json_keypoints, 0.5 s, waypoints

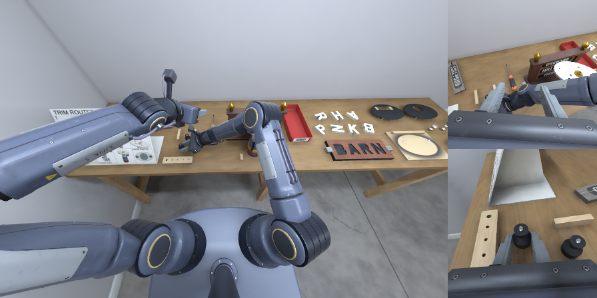R 526 199 37, 8 83 -56, 100 -10 0, 30. L 453 77 368, 72 -34 -61, -43 -90 0, 60. Base. Head -3 56. Camera 44 -3 728, 55 -3 -83, -6 -100 0
{"right": {"points": [516.2, 99.9, 103.5, 501.3, 201.4, 36.5, 551.1, 196.6, 36.7]}, "left": {"points": [366.6, 116.7, 440.9, 435.5, 40.3, 367.4, 469.6, 112.8, 367.6]}, "base": [0.0, 0.0, 0.000], "head": [-0.056, 0.983]}

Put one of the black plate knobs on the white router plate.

{"right": {"points": [438.2, 32.2, 168.7, 459.5, 130.4, 102.4, 478.5, 124.3, 102.5]}, "left": {"points": [366.1, 117.1, 440.6, 435.3, 40.4, 367.4, 469.4, 112.9, 367.5]}, "base": [0.1, -0.3, 0.000]}
